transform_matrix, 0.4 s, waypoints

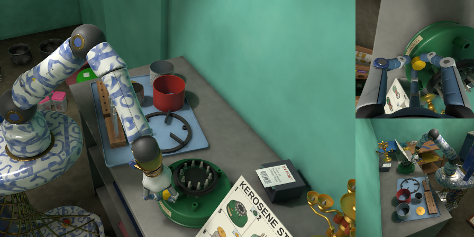R 461 -283 80, 23 5 -97, 95 18 24, 28, tips 0 -19 144, 21 9 145, -22 12 146. Base. Camera 283 -960 1052, 22 70 -68, 96 -26 4
matrix: -0.190 0.954 0.230 0.461 0.982 0.183 0.053 -0.283 0.008 0.236 -0.972 0.080; gripper: 0.028; thumb: 0.000 -0.019 0.144; index: 0.021 0.009 0.145; middle: -0.022 0.012 0.146
base: 0.000 0.000 0.000

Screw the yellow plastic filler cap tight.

matrix: 0.292 0.930 0.224 0.461 0.957 -0.284 -0.068 -0.278 0.001 0.234 -0.972 0.081; gripper: 0.009; thumb: 0.000 -0.015 0.142; index: 0.009 0.005 0.141; middle: -0.010 0.006 0.141
